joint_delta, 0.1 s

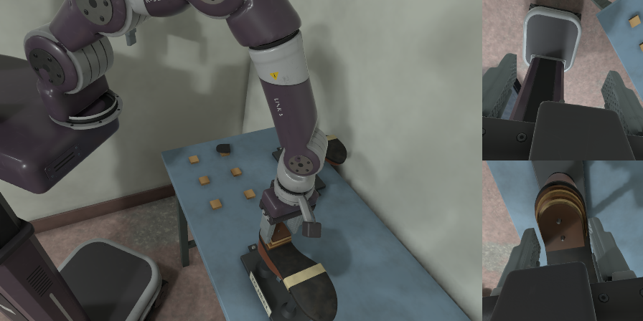R joints 88 44 15 95 0 26 -133, 79 -604 187, 0 1 -100, 72 -70 0, 55. L joints -37 17 7 110 0 46 37, 348 -35 372, 0 0 -100, 0 -100 0, 94. Torso joints 812. Base. Camera -311 -615 730, 70 20 -69, 36 -93 9

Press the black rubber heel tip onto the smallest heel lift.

R498490499507500504502500 B500500500
